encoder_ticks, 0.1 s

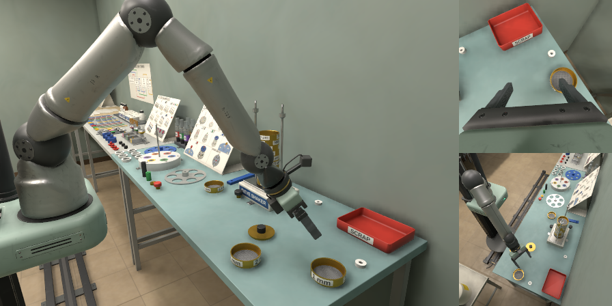R joints 44 43 11 108 -18 -5 3, 563 -335 104, 53 -22 -82, -39 -92 0, 97. Torso joints 579. Base. Camera 44 -810 500, 51 81 -29, 84 -54 -3
2544,2542,2169,3273,1841,1996,2086,97,579,0,0,2048

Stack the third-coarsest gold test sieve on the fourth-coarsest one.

2595,2591,2174,3231,1825,1991,2076,97,579,0,0,2048
